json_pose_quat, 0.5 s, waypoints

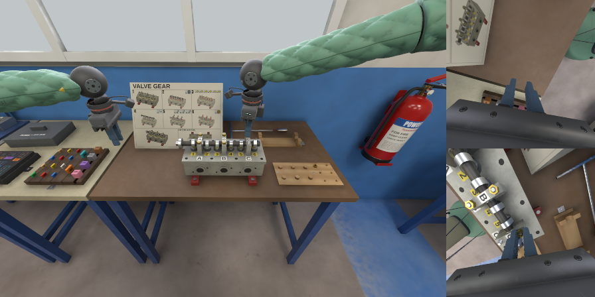R 690 -92 163, 0 0 -100, 96 -27 0, 12. L 657 389 151, 0 -1 -100, -100 -9 0, 21. Base. Head 0 39. Camera 147 2 532, 77 0 -64, 0 -100 0
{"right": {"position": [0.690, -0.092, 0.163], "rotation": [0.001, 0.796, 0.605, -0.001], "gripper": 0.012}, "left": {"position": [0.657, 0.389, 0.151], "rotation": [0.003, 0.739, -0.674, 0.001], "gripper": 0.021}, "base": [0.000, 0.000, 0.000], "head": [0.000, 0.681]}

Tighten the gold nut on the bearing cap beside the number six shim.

{"right": {"rotation": [-0.001, 0.993, 0.122, 0.000], "gripper": 0.000}, "left": {"position": [0.657, 0.389, 0.152], "rotation": [0.001, 0.737, -0.676, 0.000]}}
